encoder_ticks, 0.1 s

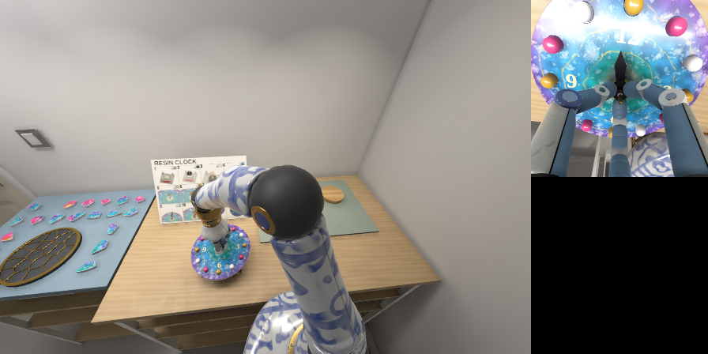R joints -38 22 3 110 -2 48 154, 385 275 93, 1 0 -100, -39 -92 -1, 10, tips 0 -12 147, 12 7 145, -11 7 145. Torso joints 529. Base. Camera 22 141 704, 77 -8 -64, -10 -99 0
1616,2295,2080,3294,2028,2598,3805,10,0,-12,147,12,7,145,-11,7,145,529,0,0,2048

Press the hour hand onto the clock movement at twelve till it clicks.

1616,2314,2080,3299,2028,2580,3804,32,0,23,120,-27,-16,107,28,-16,107,528,0,0,2048
